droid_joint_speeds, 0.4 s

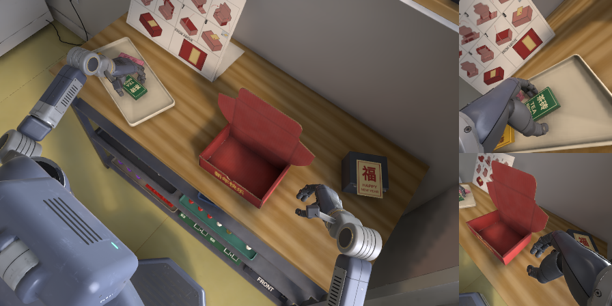R joints 62 70 -71 94 90 -70 11, 509 -193 968, -17 39 -90, 93 38 -1, 24, tips 15 27 124, 24 67 125, 7 67 125, -10 40 66, -22 39 60. L joints 78 57 -66 74 62 -65 -18, 517 490 839, 0 0 -100, -100 5 0, 69, tips 15 -5 124, 24 -89 125, 6 -89 125, -10 -40 65, -22 -39 59. Torso joints 533. Base. Camera 104 -196 1889, 38 23 -89, 65 -76 8

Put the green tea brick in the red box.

[0.00, 0.00, 0.00, 0.00, 0.00, 0.00, 0.00, 0.75, 0.000, 0.000, 0.000, 0.000, 0.000, 0.000, 0.000, 0.000, 0.000, 0.000, 0.000, 0.000, 0.000, 0.000, 0.000, 0.00, 0.00, 0.00, -0.01, 0.00, 0.00, -0.01, 0.54, 0.001, -0.028, 0.000, -0.001, 0.027, 0.000, 0.000, 0.021, 0.000, 0.000, 0.000, 0.000, 0.000, 0.000, 0.000, 0.000, 0.000, 0.000, 0.000]
